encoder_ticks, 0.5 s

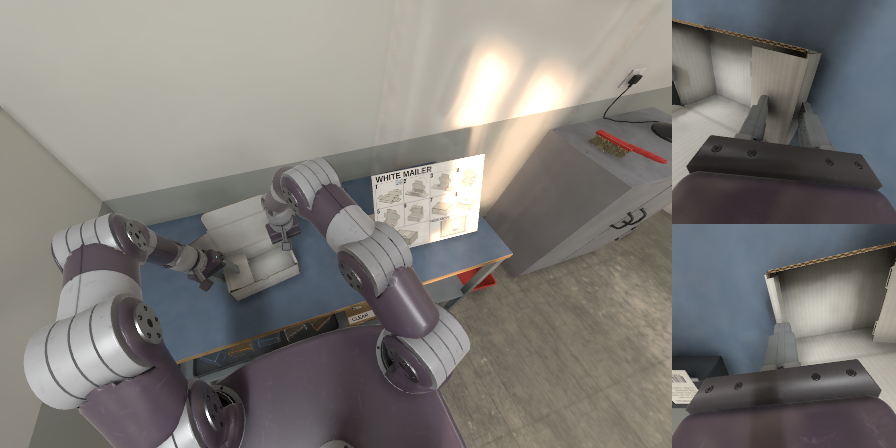R joints -22 56 10 77 0 36 13, 506 -10 90, 1 0 -100, -15 99 0, 0. L joints 13 38 45 72 44 35 -43, 473 194 69, 8 -40 -91, -14 90 -40, 43. Torso joints 808. Base. Head -18 53. Camera 10 -21 835, 57 -19 -80, -31 -95 0
1801,2687,2165,2928,2048,2456,2195,0,2197,2475,2562,2863,2552,2448,1558,43,808,0,0,2048,1844,2652

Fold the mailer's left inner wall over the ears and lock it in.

1801,2695,2167,2924,2049,2448,2194,0,2069,2542,2445,2937,2135,2309,2044,33,807,0,0,2048,1844,2652
